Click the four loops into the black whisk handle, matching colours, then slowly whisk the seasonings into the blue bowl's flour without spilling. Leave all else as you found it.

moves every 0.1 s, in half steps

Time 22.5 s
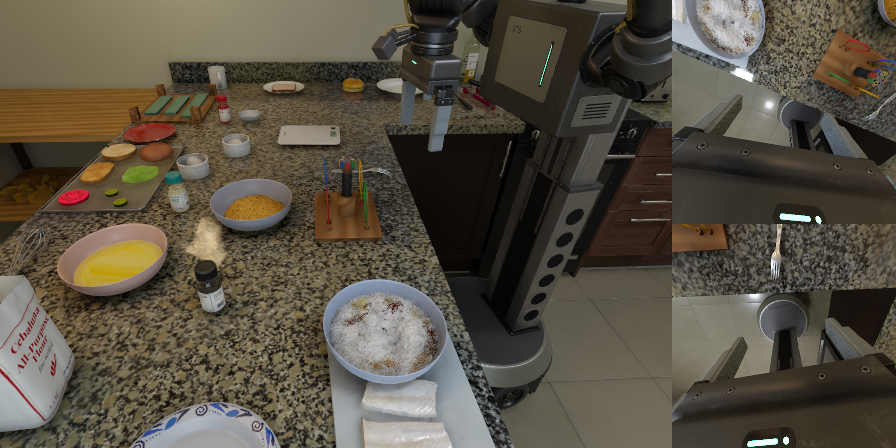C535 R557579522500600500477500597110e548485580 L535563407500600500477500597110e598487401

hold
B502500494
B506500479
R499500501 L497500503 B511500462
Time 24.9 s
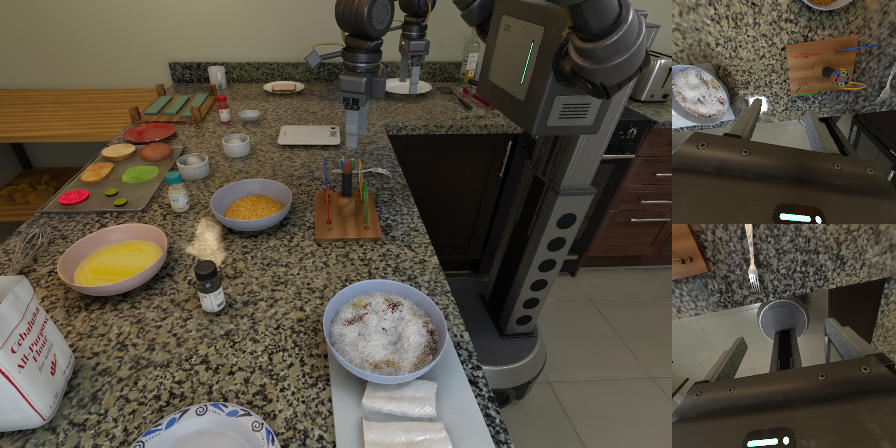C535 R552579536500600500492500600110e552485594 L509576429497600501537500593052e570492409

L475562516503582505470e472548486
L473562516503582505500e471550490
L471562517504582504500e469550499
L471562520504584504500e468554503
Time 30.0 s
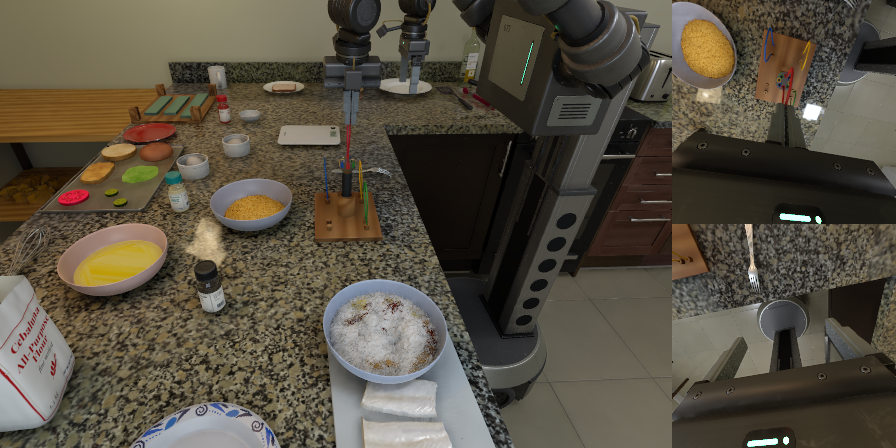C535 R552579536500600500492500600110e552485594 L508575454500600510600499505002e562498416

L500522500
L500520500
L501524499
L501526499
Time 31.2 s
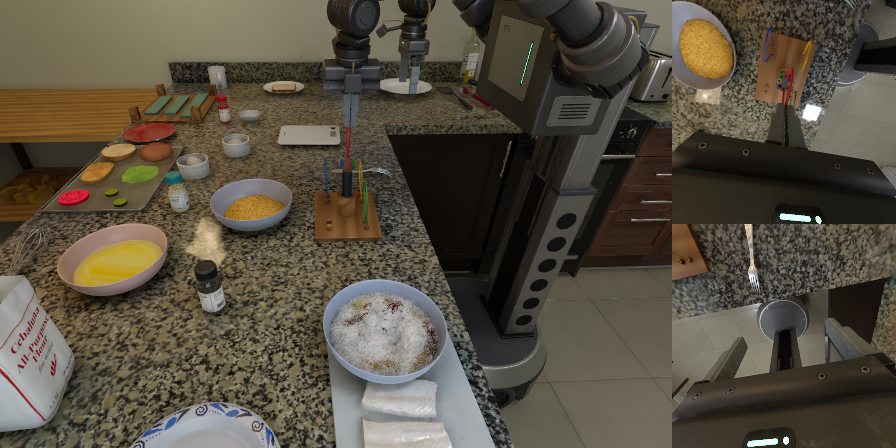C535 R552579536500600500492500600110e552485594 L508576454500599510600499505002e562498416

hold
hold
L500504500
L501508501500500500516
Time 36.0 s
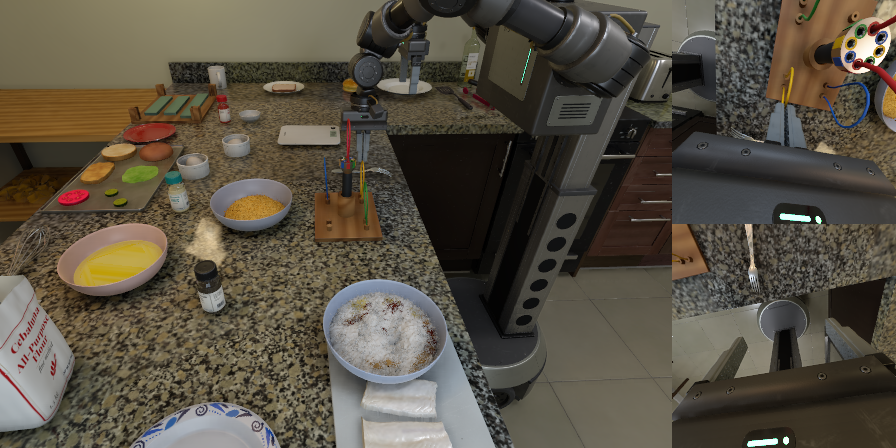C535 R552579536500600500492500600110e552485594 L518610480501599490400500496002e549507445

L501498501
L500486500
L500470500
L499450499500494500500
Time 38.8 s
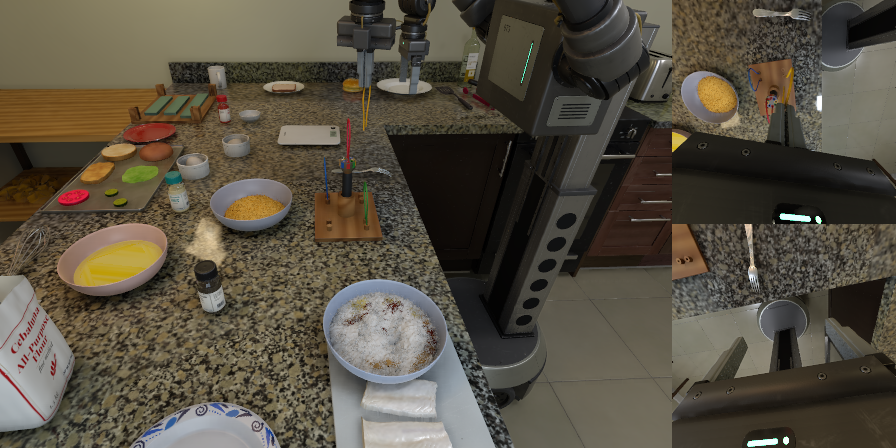C535 R552579536500600500492500600110e552486594 L517559469503599511597500475002e567485426

L514464496499426499500e525478484
L513464498500426500500e525476490
L513466498500426500500e525478493
L510466498500424500500e525480496
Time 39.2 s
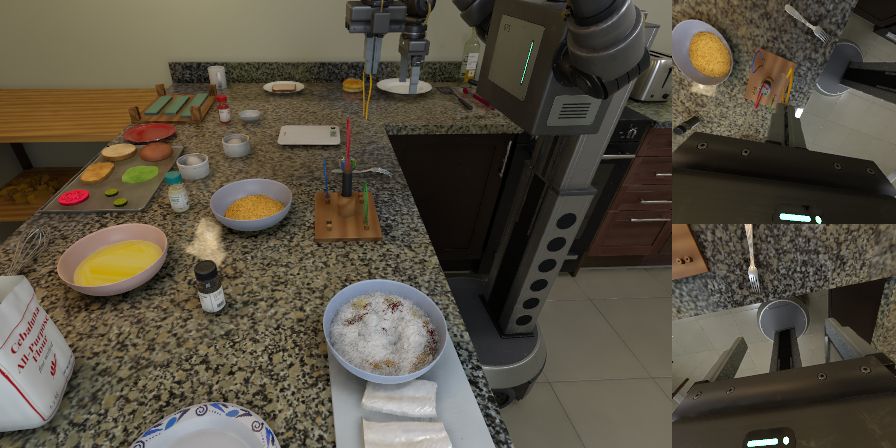C535 R552579536501600500492500600110e551485594 L519552468497599510597500525002e572480423

L510464498501424499500e526476501
L505466497501426499500e522478506
L502468494500426500500e520476510
L498474493500426500500e518480513
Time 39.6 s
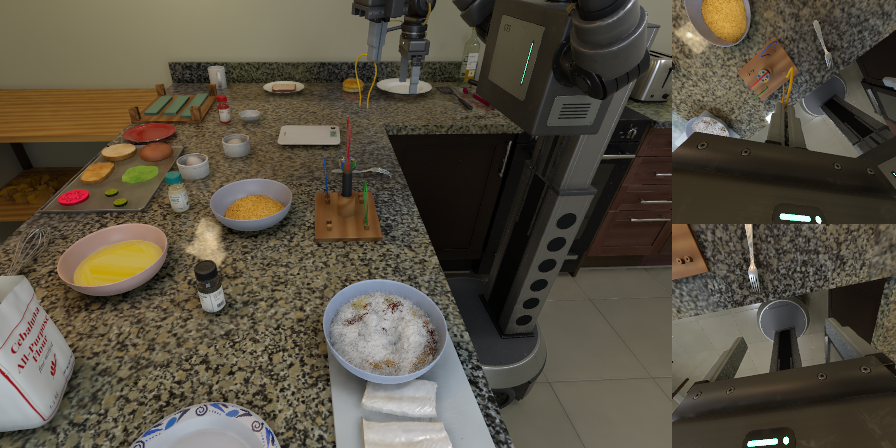C535 R552579536500600500492500600110e552485594 L520545467493599508571500570002e577476424

L495476490500426500500e511484512
L492482488500426500500e507488517
L486488485500424500500e504488520
L483496483500428500500e498496517
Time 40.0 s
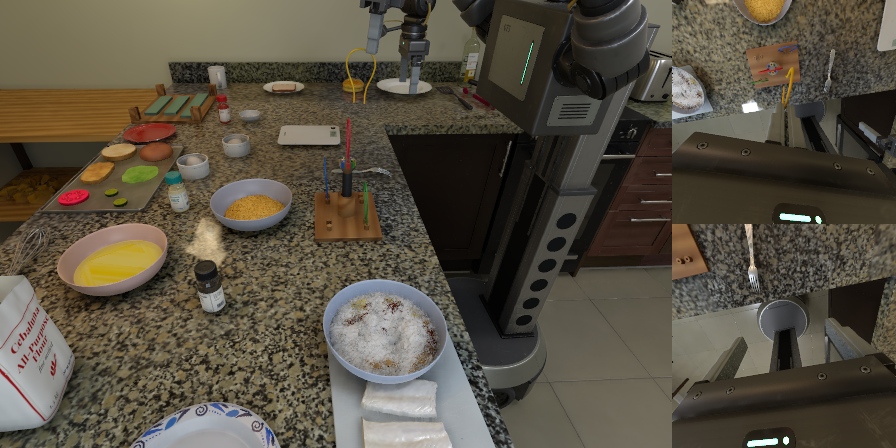C535 R552579536500600500492500600110e551485594 L518542465490599503528500596002e579473427

L480500480500434500500
L477512474500450500500
L477526472500468500500
L485550478500484500500
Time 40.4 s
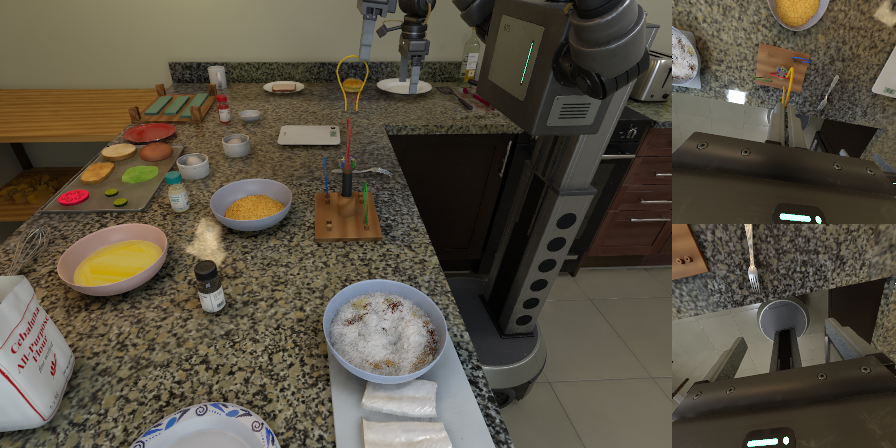C535 R552579536500600500492500600110e552485594 L514545460490599500497500600002e576475428

L492566488
L498578496
L500578500500500500500
L501566501
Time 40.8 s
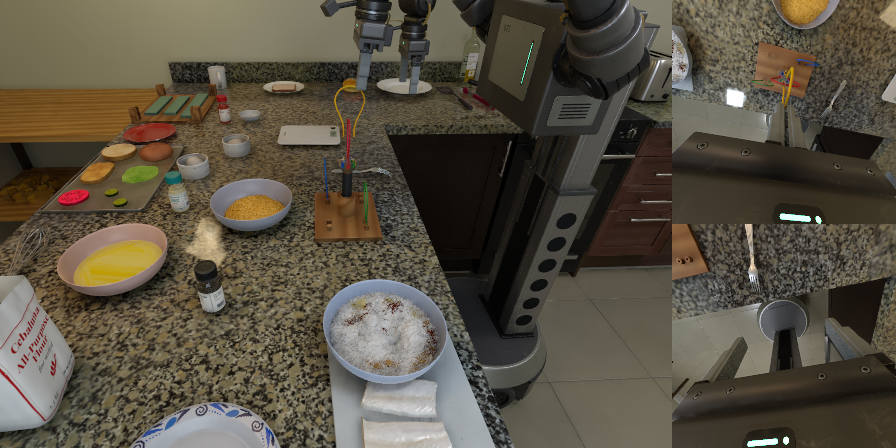C535 R552579536500600500492500600110e552485594 L513560459490599500495500600002e571483422

L501550501
L501526501
hold
hold
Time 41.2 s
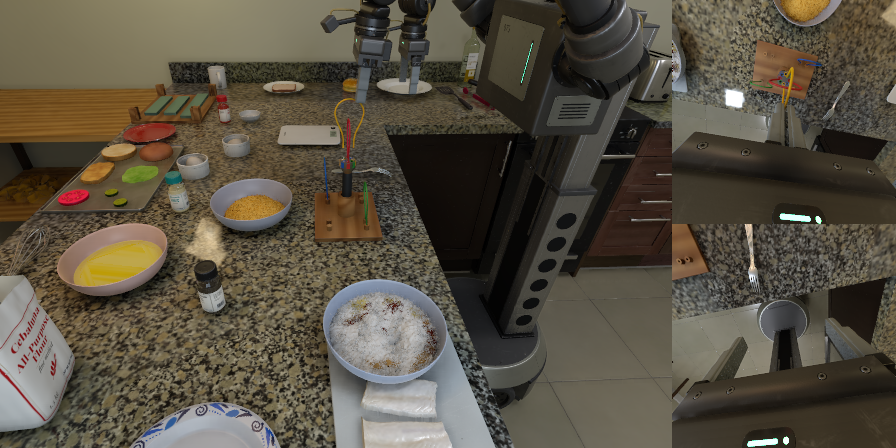C535 R552579536500600500492500600110e552485594 L513565459490599500495500600002e568487420

hold
hold
L499510499
L499520499
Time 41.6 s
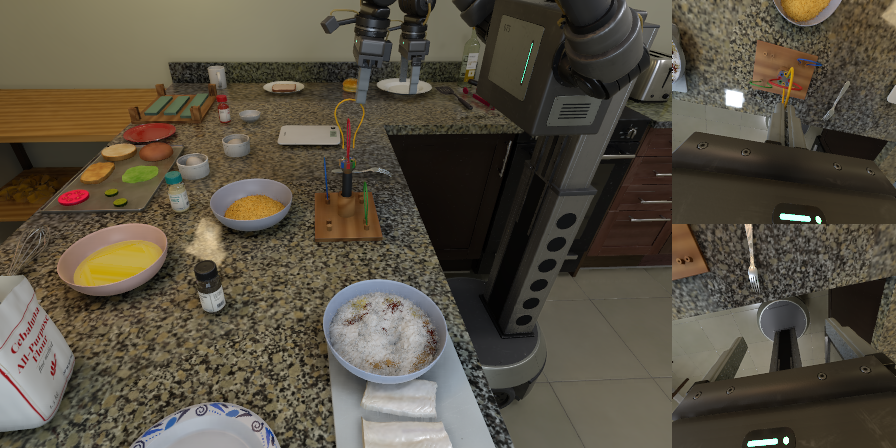C535 R552579536500600500492500600110e552485594 L513566459490599500495500600002e568487420

L500528500
L500530500
L500526500
L500522500
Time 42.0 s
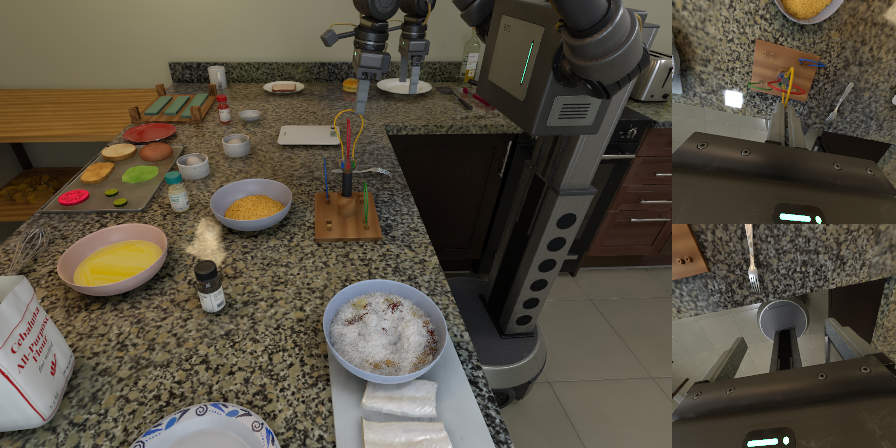C535 R552579536500600500492500600110e552485594 L513572459490599500495500600002e566490419

L501520501
L501520501
L500520500
L500522500
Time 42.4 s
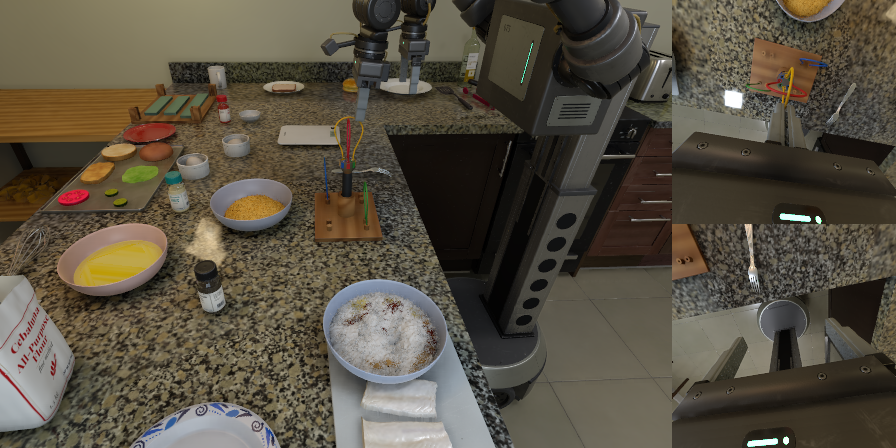C535 R552579536500600500492500600110e552485594 L513575459489599500495500600002e565492418

L500522500
L500526500
hold
hold
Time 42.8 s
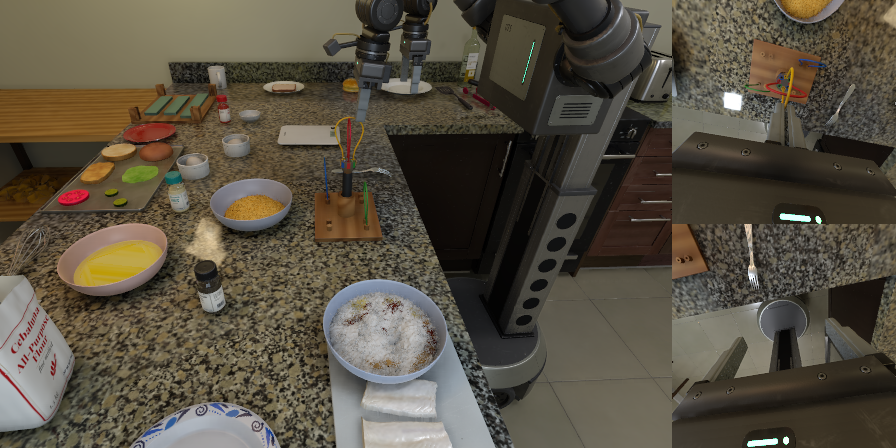C535 R553579536500600500492500600110e551485594 L513576460488599500495500600002e564493418

L498516496
L498504496
L498496496
L499492499
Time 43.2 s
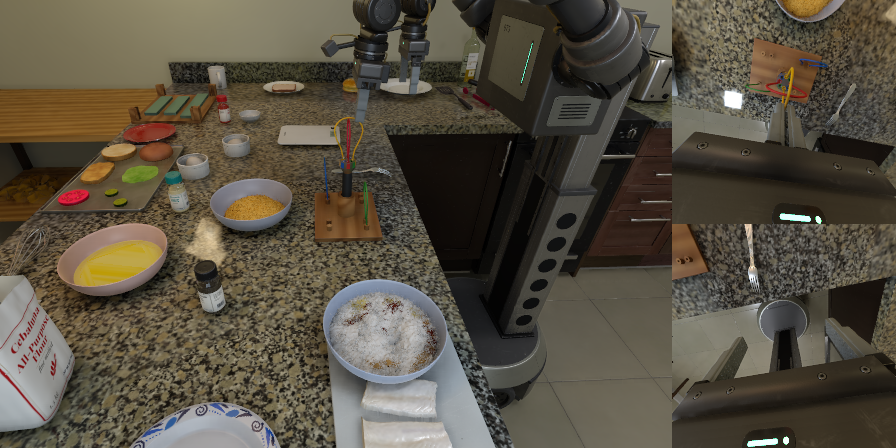C535 R552579536501600500492500600110e552486594 L513576459490599500495500600002e565493418

L500490500e505488507
hold
hold
hold
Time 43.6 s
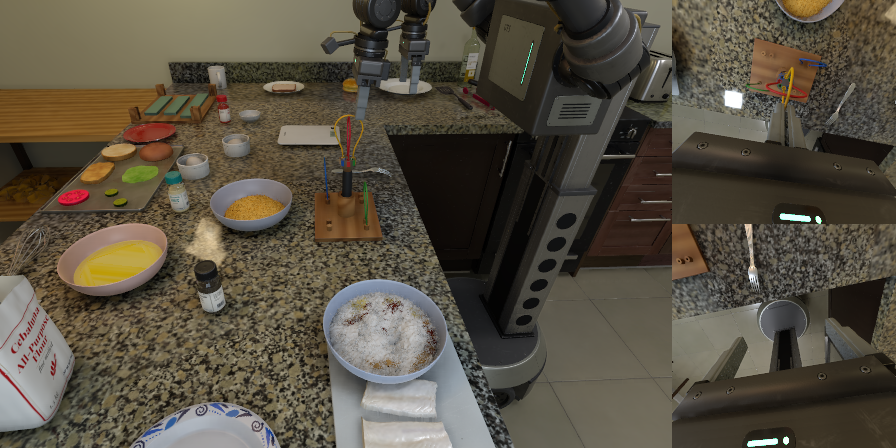C535 R552579536500600500492500600110e552485594 L513575459489599500495500600002e565491418

hold
L500504500
L501508501499500501515
L501506501
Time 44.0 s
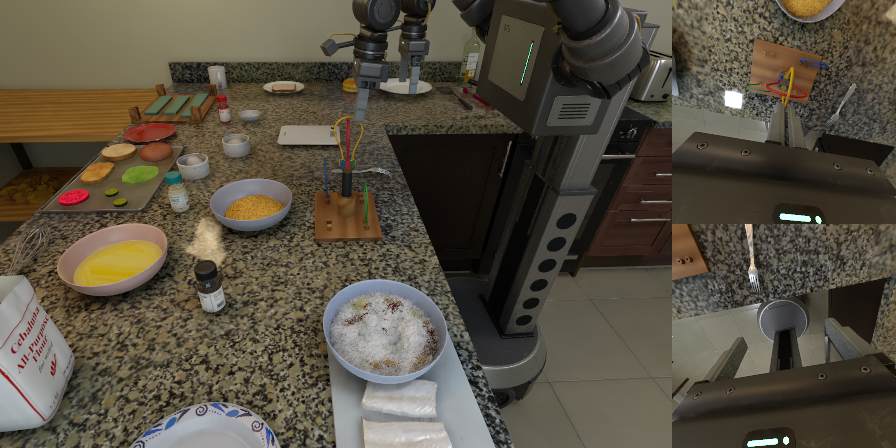C535 R552579536500600500492500600110e552485594 L513576459489599499495500600005e565492418

L501502501500500500500
hold
L501498499500500500512
L500484497500502500500
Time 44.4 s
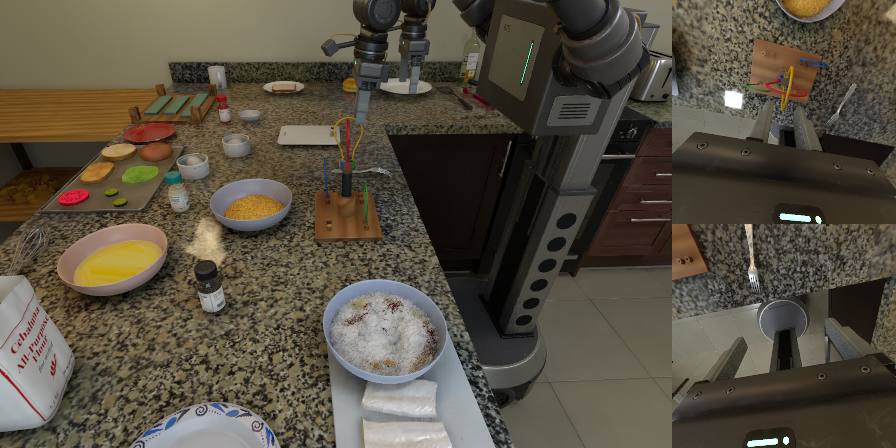C535 R552579536500600500492500600110e552485594 L513575459489599499495500600029e565492418

L501470496500508500500
L506462490500524500500
L513464479500540500500
L522476460500556500500
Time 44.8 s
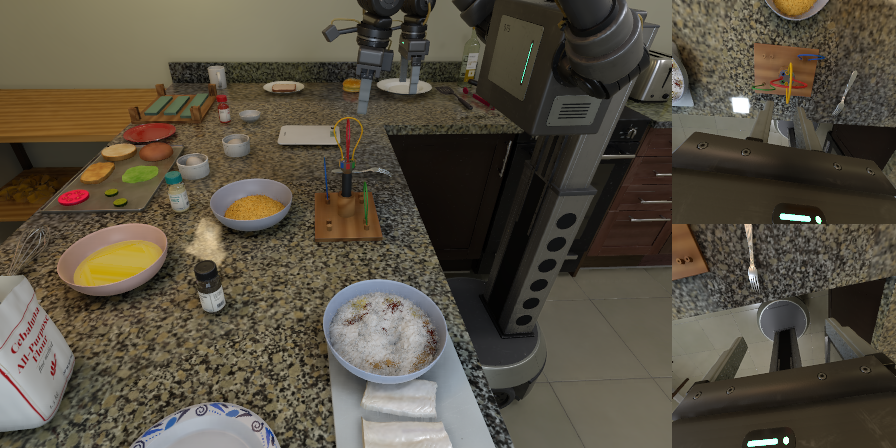C535 R552579536500600500492500600110e552485594 L515569457489599502515500599029e568489416

L529490446500568500500e542488449
L533504439500574500500
L532514440500576500500
L524528449500578500500e519528445
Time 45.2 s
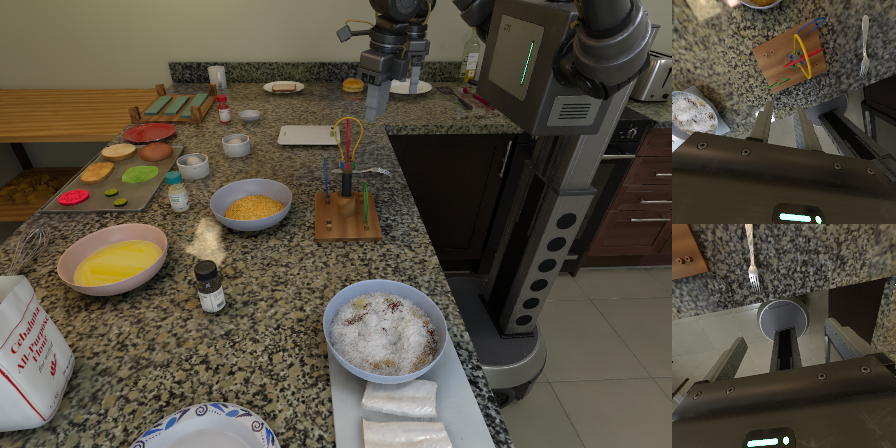C535 R552579536500600500492500600110e552485594 L521570445491599507561500579029e576488406

L516542458500578500500e506536454
L505554470499578499500e493538469
L498558482500576500500e480544480
L490558491499574501500e473542492
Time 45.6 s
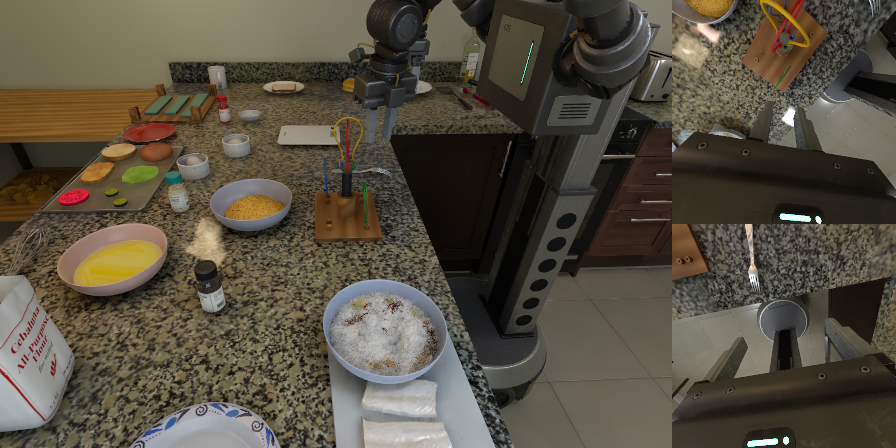C535 R552579536500600500492500600110e551485594 L522580440496599510593500537029e576496398

L488558495499568501500
L490564499499552501500e470544500
L494574500500534500500e471556493
L497584500500518500500e474558490
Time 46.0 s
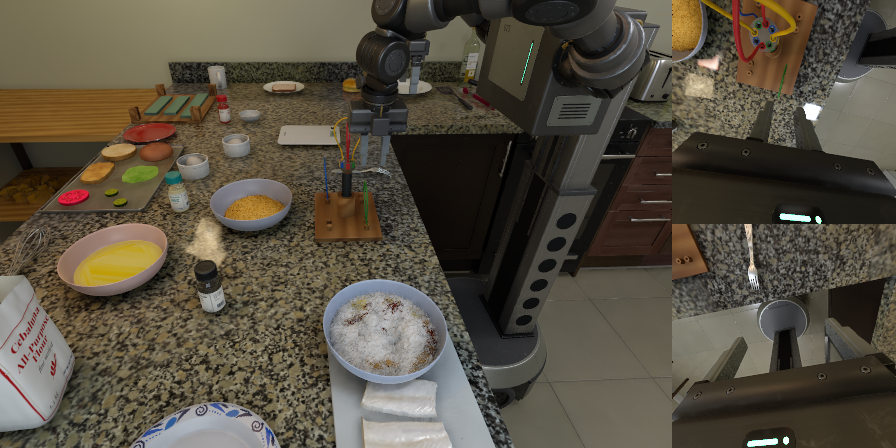C535 R552579536500600500492500600110e552485594 L520594439499599511600500506029e570505398

L499584499e477550493
L501572499e483540495
L500548500
L501524501
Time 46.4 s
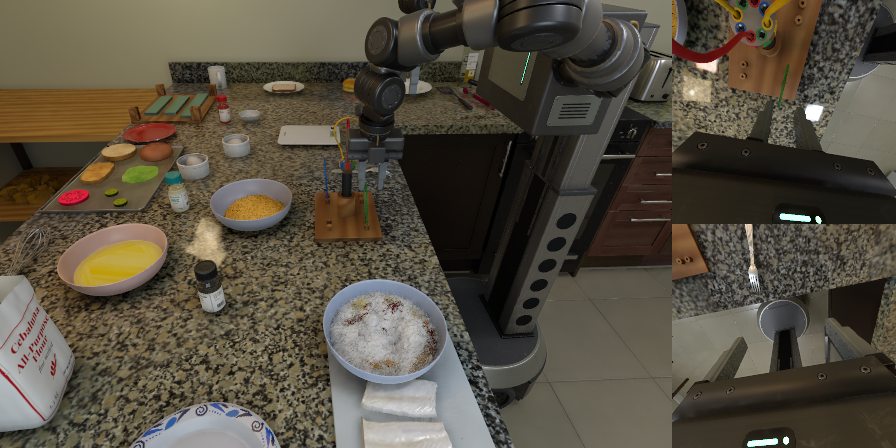C535 R552579536500600500492500600110e551485594 L520607439499599511600500504029e566513397

hold
hold
hold
L499506499
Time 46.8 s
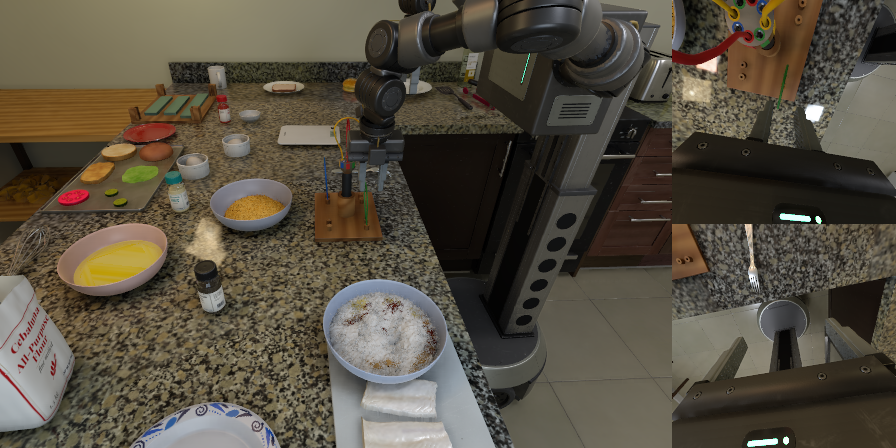C535 R552579536500600500492500600110e551485594 L520607439499599511600500504029e566514397

L497512500500500500471
L500512500
hold
hold
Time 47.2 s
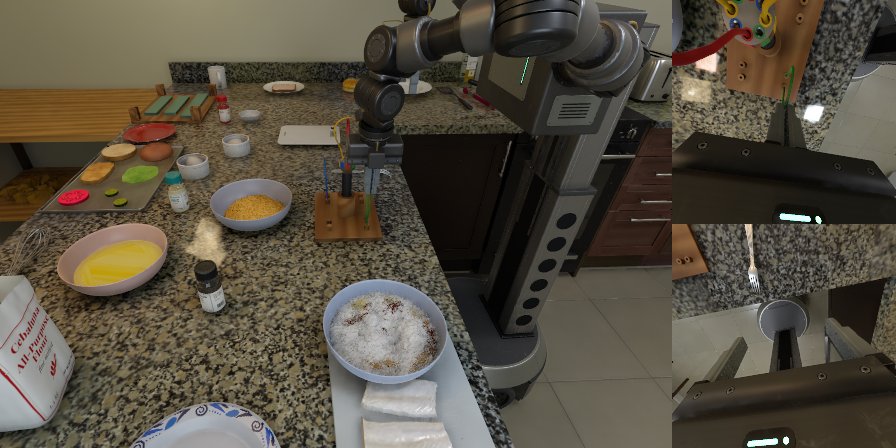C535 R552579536500600500492500600110e551485594 L520609439499599511600500504002e565515397

hold
L500498500
L500496500
L500484500
L500468500
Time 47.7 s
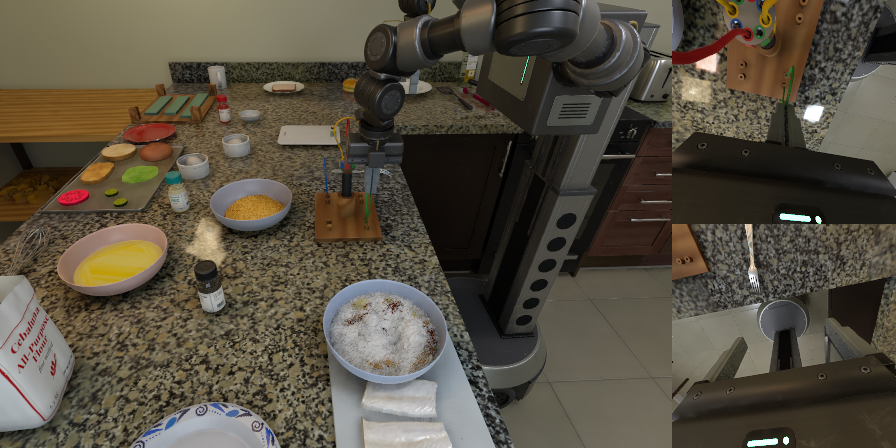C535 R552579536500600500492500600110e551485594 L520608439499599511600500504002e566514397

L501446501500498500500
L501426501500494500500
L503404503500484500500
L504390501500472500500e532438507
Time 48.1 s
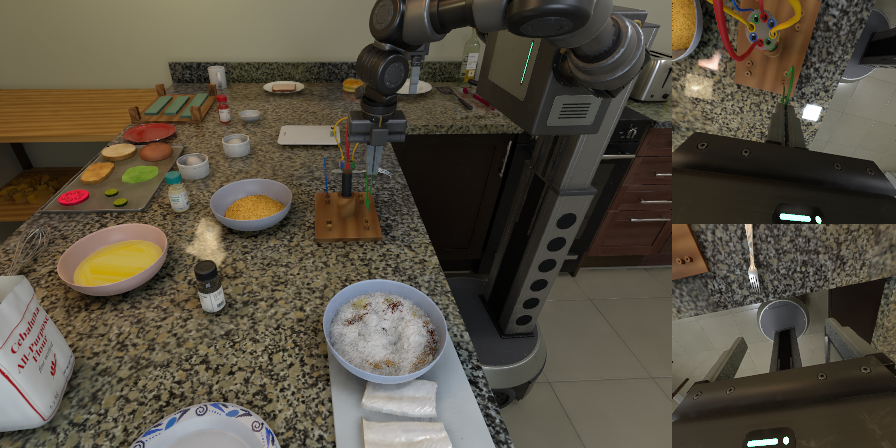C535 R552579536500600500492500600110e551485594 L520594439498599511600501509002e569507397

L507382501500464500500e535434509
L510382501500460497500e535438512
L510384504501460499500e535432521
L507384504500462500500e539426529
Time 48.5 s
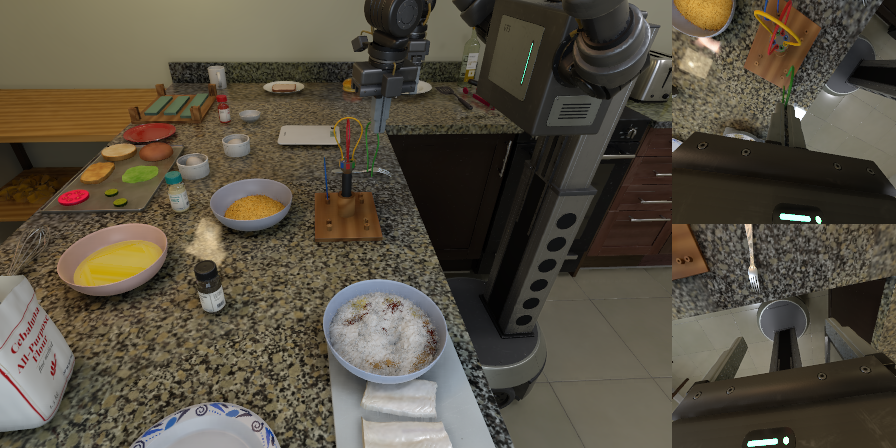C535 R552579536500600500492500600110e552485594 L522571439496599510594500535002e577494399

L505384507500462500500e539420540
L502384510500460500500e537424549
L494394522499462499500e523434561
L482408535499464499500e510442576
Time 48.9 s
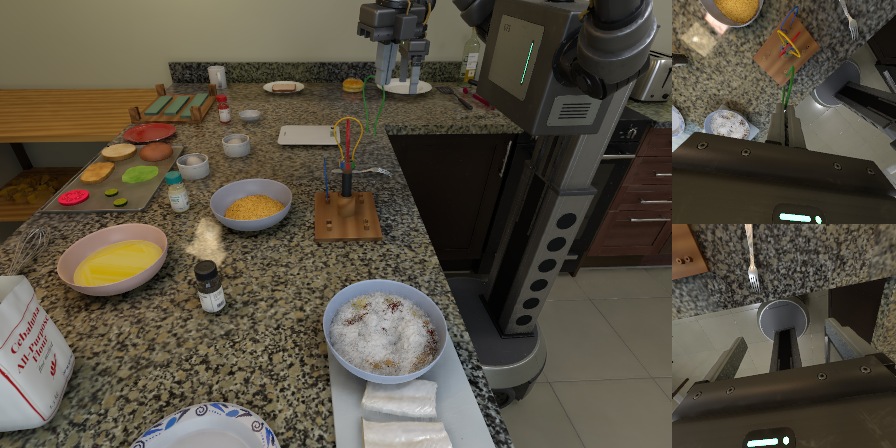C535 R552579536500600500492500600110e551485594 L522548441493599509581500558002e584479408

L465436552500468500500e488460583
L453468562500472500500e471482578
L455506559500482500500
L464532543500490500500
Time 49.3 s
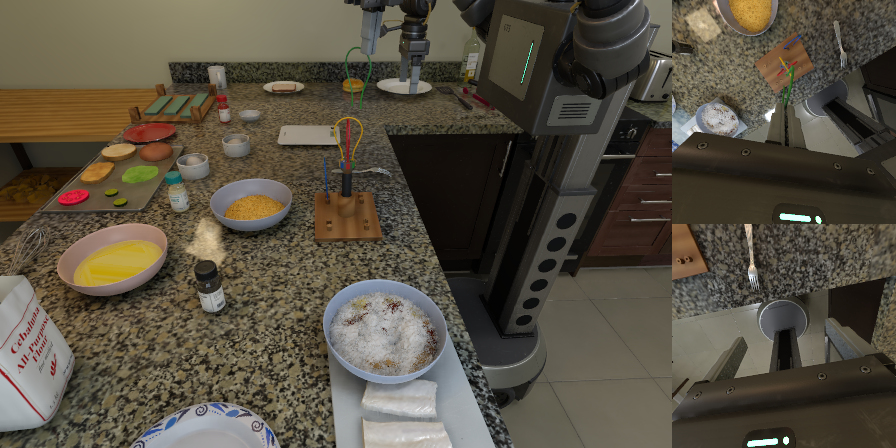C535 R552579536500600500492500600110e552485594 L514540452493599507568500573002e579475423

L480556522
L493572505
L501580499
L501580499
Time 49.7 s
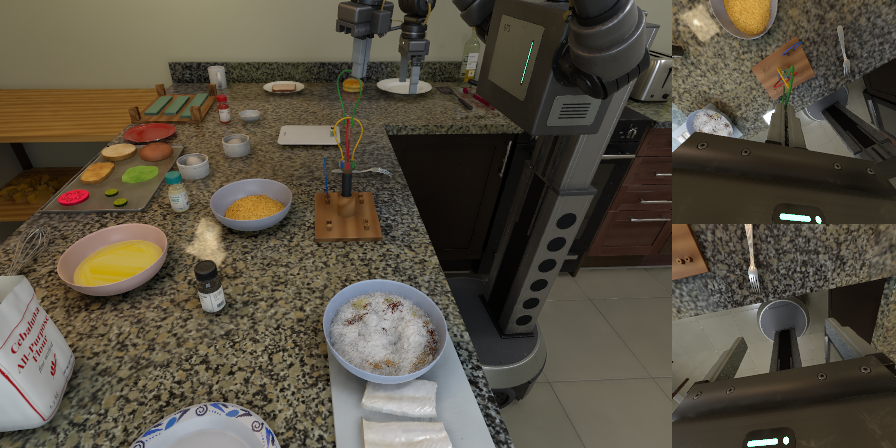C535 R552579536500600500492500600110e551485594 L512553455492599507567500574002e573481420

L500566500
L499548501
L501526501
hold
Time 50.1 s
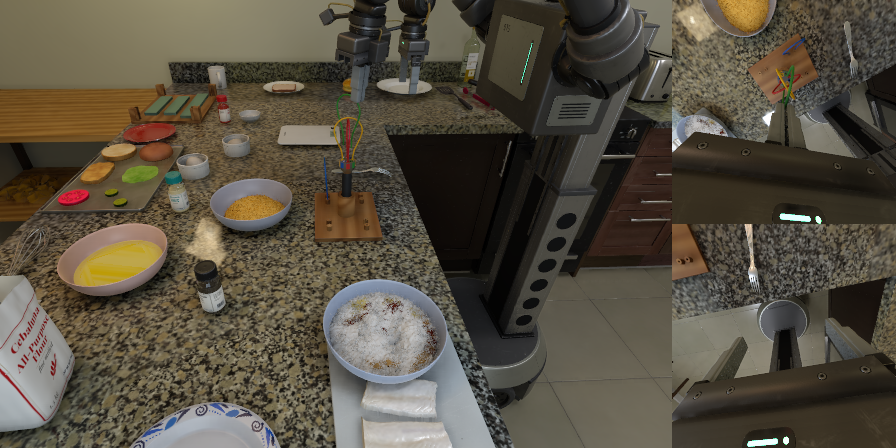C535 R552579536500600500492500600110e551485594 L511564455492599507567500574002e570487416

hold
hold
hold
L499510501
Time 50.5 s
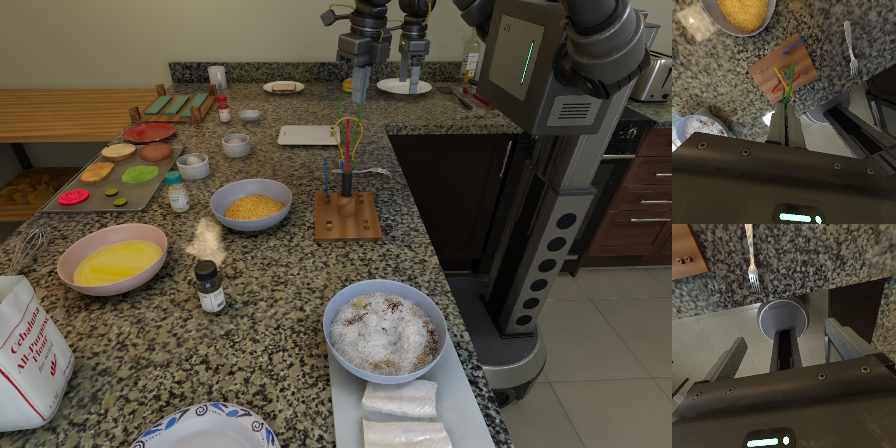C535 R552579536500600500492500600110e551485594 L512564455492599507567500574002e570487416

L500520500
L500528500
L499530499
L500528500
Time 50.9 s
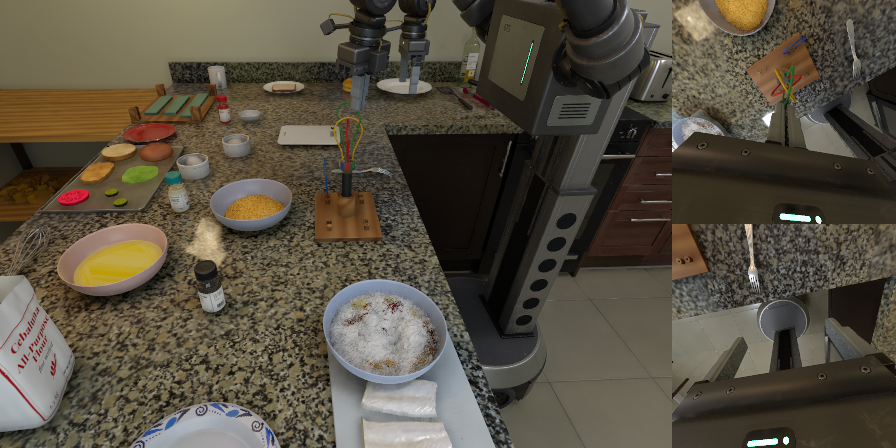C535 R552579536500600500492500600110e551485594 L512569455492599507567500574002e568490415

L501522499
L501518501
L501520501
L500520500
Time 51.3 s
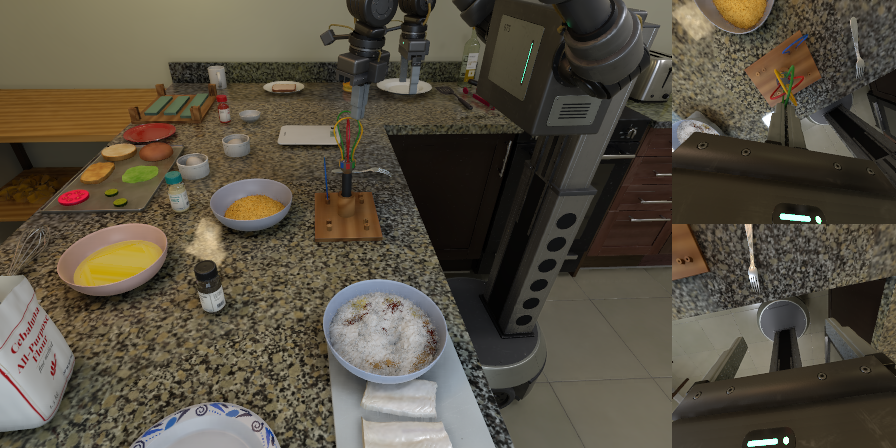C535 R552579536500600500492500600110e551485594 L512573455492599507567500574002e567492414

L500522500
L500520500
L500526500
L500526497
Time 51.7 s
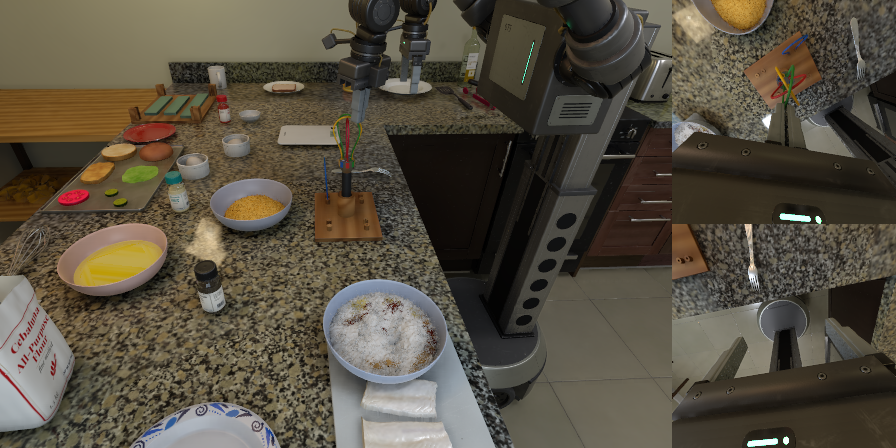C535 R553579536500600500492500600110e551485594 L512575456491599508567501574002e567494412

hold
L496514496
L496504496
L497496497
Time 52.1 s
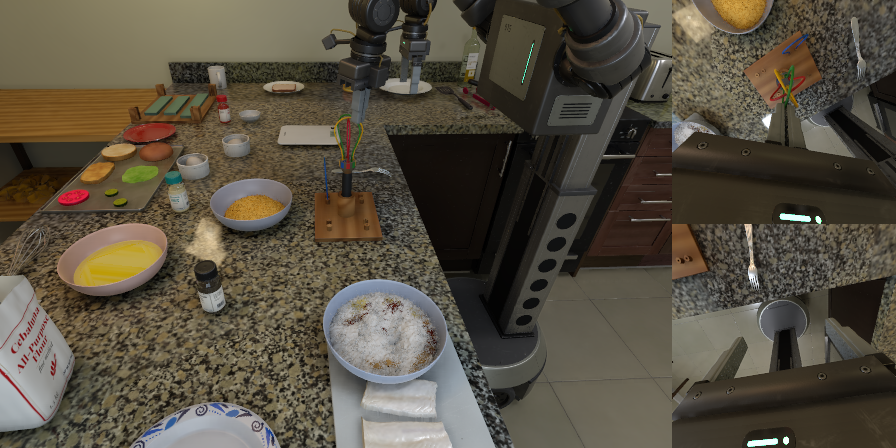C535 R553579536500600500492500600110e551485594 L512575455491599508567500574002e567494413

L499490499
L501490501
hold
hold
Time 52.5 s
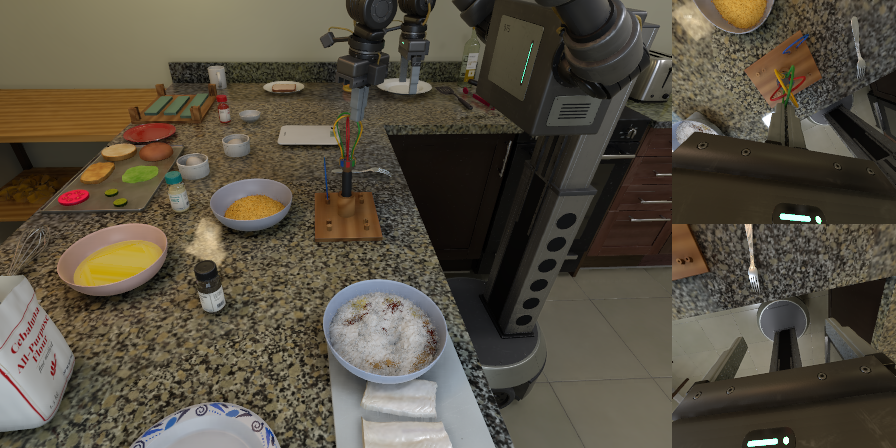C535 R552579536500600500492500600110e552485594 L512574455492599507567500574002e567493413

hold
hold
L500504500
L500508500500500500516
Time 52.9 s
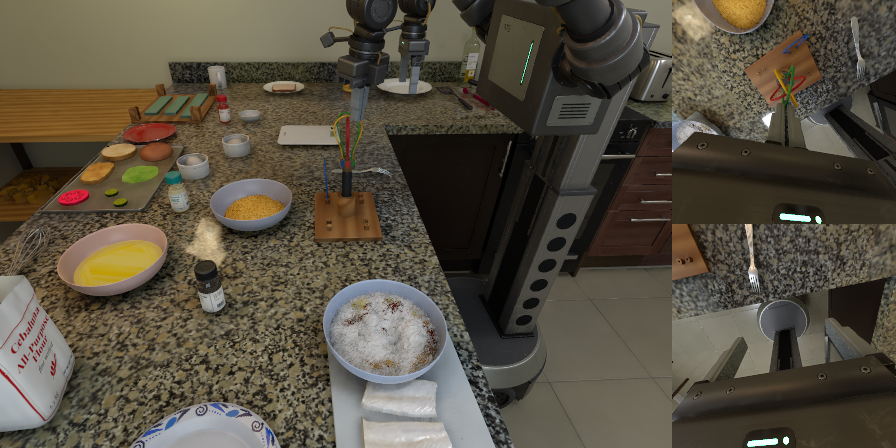C535 R552579536500600500492500600110e552485594 L512574455492599507567500574002e567493413

hold
hold
hold
hold
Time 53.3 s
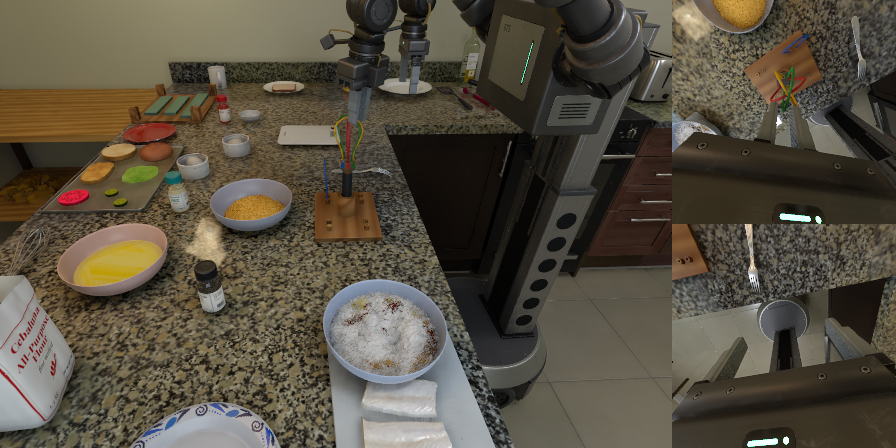C535 R552579536500600500492500600110e552485594 L512575455492599507567500574018e566494413

hold
L500498500500500500512
L500486500500506500500
L499472499500516500500e511478512
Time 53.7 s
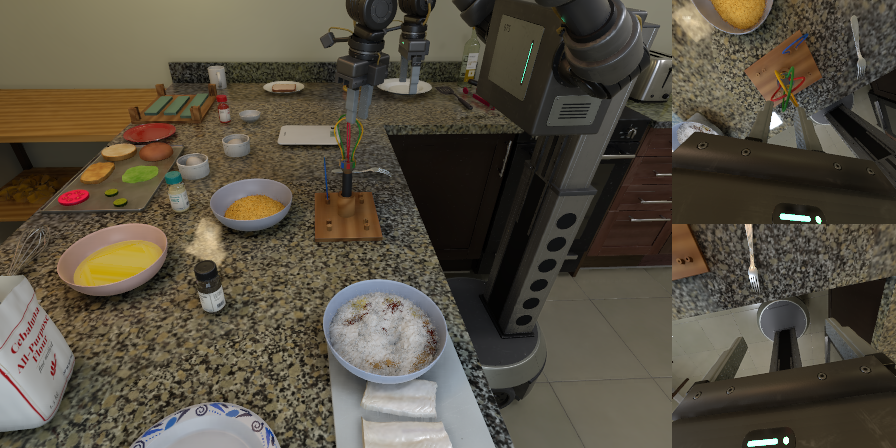C535 R552579536500600500492500600110e551485594 L511573455492599507569500572030e567493413

L494466498500538500500
L489468498500558500500
L479476503499574499500
L472484507497582500500e481494542
